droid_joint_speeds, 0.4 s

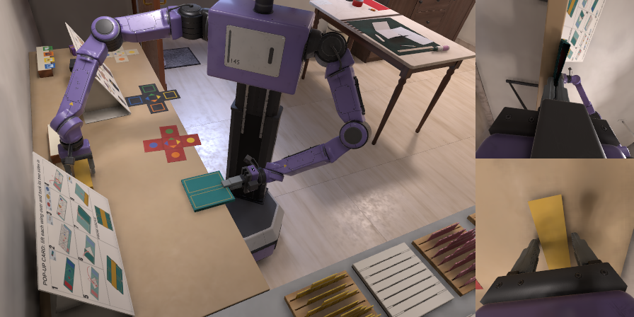R joints 85 60 59 69 84 65 -53, 518 -485 824, 1 0 -100, 66 -75 0, 64. L joints 37 37 69 91 -117 62 39, 381 7 804, 66 -75 1, 0 1 100, 7. Torso joints 828. Base. Camera 1204 221 1726, -72 -16 -68, -29 95 8

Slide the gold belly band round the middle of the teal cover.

[0.00, 0.00, 0.00, 0.00, 0.00, 0.00, 0.00, 0.39, 0.00, 0.00, 0.00, 0.00, 0.00, 0.00, 0.00, 0.99, 0.000, 0.000, 0.000, 0.000]
